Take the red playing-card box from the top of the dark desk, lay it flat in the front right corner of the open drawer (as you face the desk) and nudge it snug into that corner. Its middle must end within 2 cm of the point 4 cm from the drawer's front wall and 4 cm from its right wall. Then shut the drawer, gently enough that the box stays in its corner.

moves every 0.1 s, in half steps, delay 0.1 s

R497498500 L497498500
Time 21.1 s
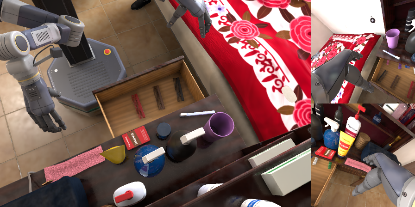C571 R431682305515599498525494403096t515488623i521606624m504606625r487607622l472604602e428685384 L533660371495599486403499525096t515512623i521394624m504394625r487393622l472396602e527643454

hold
Li501500500r500511501l500502501
R497500503 Li502500500m501500500r500542494l502524507
L497498503i502500500m502500500r502563467l506554496
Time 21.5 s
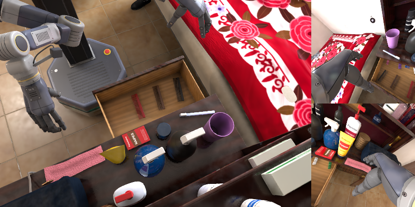C571 R431682305515599498525494403096t515488623i521606624m504606625r487607622l472604602e428685384 L533660371495599486403499525096t515512623i521394624m504394625r487396622l472396603e527643453

Lr503549448l507560468
Ll505537455
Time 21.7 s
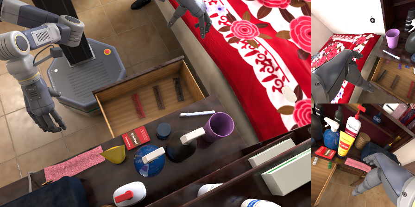C571 R431682305515599498525494403096t515488623i521606624m504606625r487607622l472604602e428686384 L533660371495599486403499525096t515512623i523395624m505394625r488439612l474425609e527643454

Lr501503481l501510466
Ll500500486
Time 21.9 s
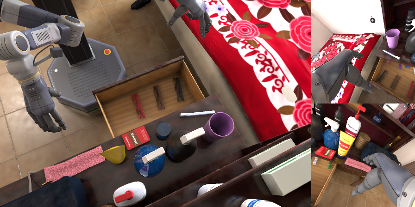C571 R431682305515599498525494403096t515488623i521606624m504606625r487607622l472604602e428686384 L533660371495599486403499525096t515512623i523394624m506394625r490460574l479462576e527643454

Lr500500498l500498495
L491504494496498499500r500499496l500499497e499496501
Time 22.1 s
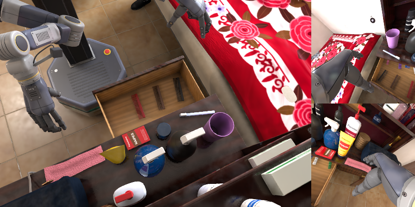C571 R431682305515599498525494403096t515488623i521606624m504606625r487607622l472604602e428686384 L533660371495599486403499525096t515512623i523394624m506394625r490460571l478462563e527643454

L484512485490494496500e496486504
R497498500 L473522473483490492500r500500498e499490499
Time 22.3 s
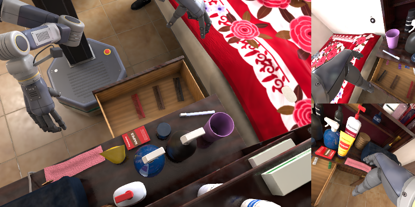C571 R431682305515599498525494403096t515488623i521606624m504606625r487607622l472604602e428686384 L533661370495599485403499525096t515512623i523394624m506394625r490460569l478461561e527643454

L463534461477486489500r500500499e506504480
L456542451473484487500
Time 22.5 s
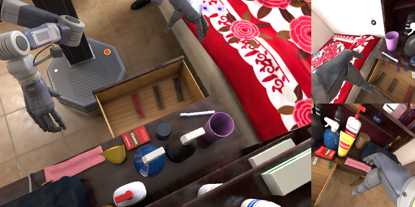C571 R431682305515599498525494403096t515488623i521606624m504606625r487607622l472604602e428685384 L530663367499598479402504521096t515512623i523394624m506394625r490460567l478461560e527641454

L454544447470482487500
L453548442470480487500
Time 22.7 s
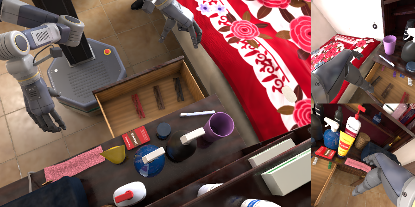C571 R431682305515599498525494403096t515488623i521606624m504606625r487607622l472604602e428685384 L526668361505595469402510514096t515512623i523394624m506394625r490460566l478461560e528643450

L447552437472480489500e508516404
L443554432473480493500e498520385
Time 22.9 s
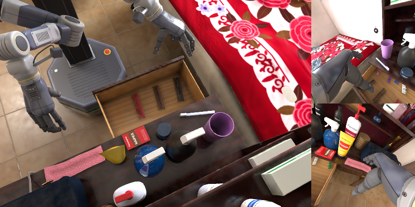C571 R431682305515599498525494403096t515488623i521606624m504606625r487607622l472604602e428685384 L521673354513590459401516505096t515512623i523394624m506394625r490460566l478461560e529645442

L444554431476478496500e488532376
L446556430479478499500e474538373
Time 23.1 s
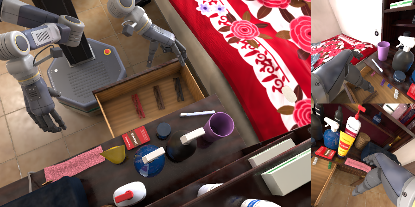C571 R431682305515599498525494403096t515488623i521606624m504606625r487607622l472604602e428686384 L516679346519585451402519496096t515512623i523394624m506394625r490460566l478461560e529647429

L444556428482480502500e464542380
L444556428487480504500e454548390
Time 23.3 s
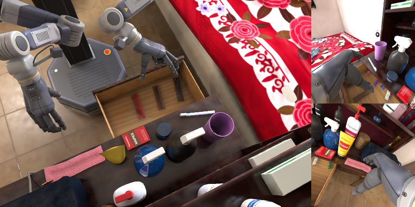C571 R431682305515599498525494403096t515488623i521606624m504606625r487607622l472604602e428685384 L510686338524581446403519486096t515512623i523394624m506394625r490460566l478461560e526651415

L446556430490482507500e446548401
L446556430492482509500e444542414
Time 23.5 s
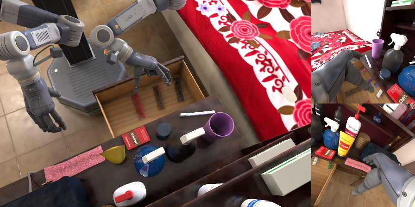C571 R431682305515599498525494403096t515488623i521606624m504606625r487607622l472604602e428685385 L504692330527578444404517478096t515512623i523394624m506394625r490460566l478461560e521656402

L446554427492484511500e437552424
L447552428494484514500
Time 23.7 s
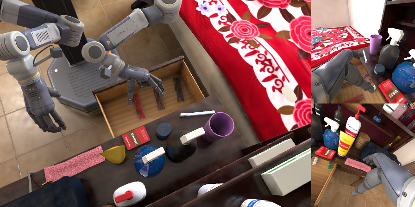C571 R431682305515599498525494403096t515488623i521606624m504606625r487607622l472604602e428686385 L498699322528577443405513471096t515512623i523394624m506394625r490460566l478461560e515661393

L449552432497486514500
L456544442497488511500
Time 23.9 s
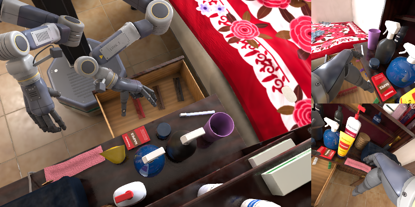C571 R431682305515599498525494403096t515488623i521606624m504606625r487607622l472604602e428685385 L493705313528578444407507464096t515512623i523394624m506394625r490460566l478461560e508667385

L470530459497492509500
L483516477497496506500
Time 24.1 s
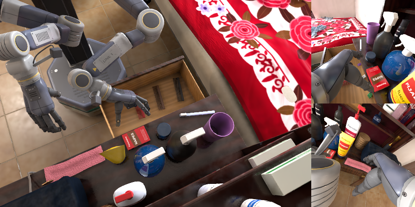C571 R431682305515599498525494403096t515488623i521606624m504606625r487607622l472604602e428686385 L488710307527579444409503460096t515512623i523394624m506394625r490460566l478461560e500671379

hold
hold
